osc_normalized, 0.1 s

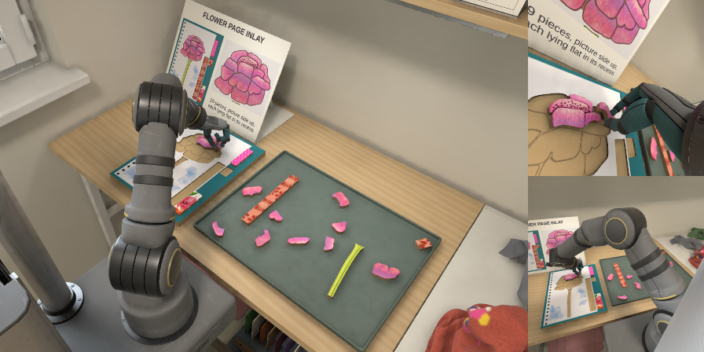R 490 257 45, 2 -2 -100, 85 -53 3, 2, tips 13 29 104, 13 50 105, 6 37 59. Base. Camera -141 -419 845, 55 44 -71, 64 -77 1

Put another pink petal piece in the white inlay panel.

[0.000, 0.000, 0.000, 0.000, 0.000, 0.000, 1.00, 0.000, 0.000, 0.000, 0.000, 0.000, 0.000, 0.000, 0.000, 0.000, 0.000, 0.000, 0.000]
